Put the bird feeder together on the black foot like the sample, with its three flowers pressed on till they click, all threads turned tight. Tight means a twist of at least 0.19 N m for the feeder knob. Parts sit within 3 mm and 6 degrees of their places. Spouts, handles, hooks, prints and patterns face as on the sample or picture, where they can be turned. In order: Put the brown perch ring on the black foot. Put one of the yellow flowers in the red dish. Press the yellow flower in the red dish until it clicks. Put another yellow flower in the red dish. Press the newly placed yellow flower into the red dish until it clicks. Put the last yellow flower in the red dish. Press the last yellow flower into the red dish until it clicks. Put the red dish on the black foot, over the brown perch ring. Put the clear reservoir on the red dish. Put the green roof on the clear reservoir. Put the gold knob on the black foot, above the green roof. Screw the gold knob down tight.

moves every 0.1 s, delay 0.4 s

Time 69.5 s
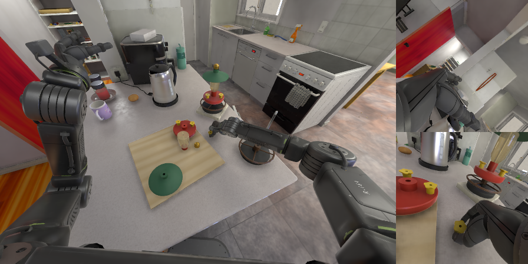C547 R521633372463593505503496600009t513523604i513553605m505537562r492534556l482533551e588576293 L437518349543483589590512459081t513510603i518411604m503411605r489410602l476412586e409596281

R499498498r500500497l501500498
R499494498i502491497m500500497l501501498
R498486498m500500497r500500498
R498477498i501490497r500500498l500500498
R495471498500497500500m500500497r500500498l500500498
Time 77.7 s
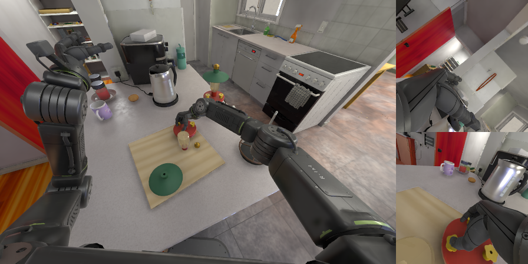C547 R480619371469592478435496576024t515514604i513565605m505537562r491534555l481534549e553570304 L438518349543483589590512459081t513510603i518411604m503411605r489410602l476412586e410596281

R496515497t492498502
Rt491498501
Rt490497501
R496515497502500500500t489497501
Rt488497500
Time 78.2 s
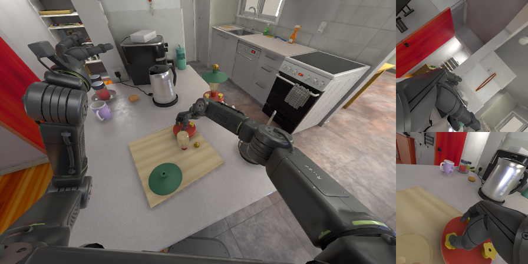C547 R480619372469592477435497576023t517516604i513565605m505537562r491534555l481534549e551570305 L437518349543483589590512459081t513510603i518411604m503411605r489410602l476412586e409597282

Rt487497500
R497514497
R498510497t487498500
R500502497t487498500
R502493499502501501500t487498500
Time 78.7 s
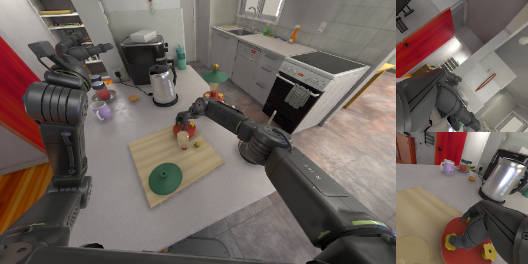C547 R480619372470592477435498576023t516515605i513565605m505537562r491534555l481534549e550570305 L437518349543483589590512459081t513510603i518411604m503411605r489410602l476412586e409597282

R506486503502504502500t487498499
R512482508501508503500
R517485511500512504500t503500500
R520494513499514504500t509501500
R518502514499514504500t510501500
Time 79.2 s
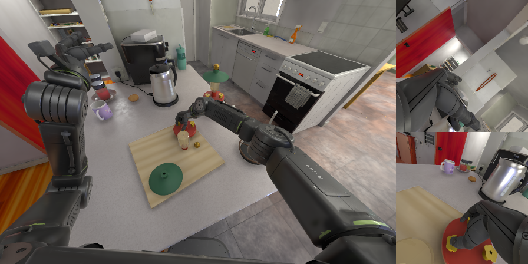C547 R480618371470593477435498576024t512514605i513565605m505537562r491534555l481534549e552569304 L437518349543483589590512459081t513510603i518411604m503411605r489410602l476412586e410597281

R515506512499512503500
R509505508499508502500
hold
hold
R500500497
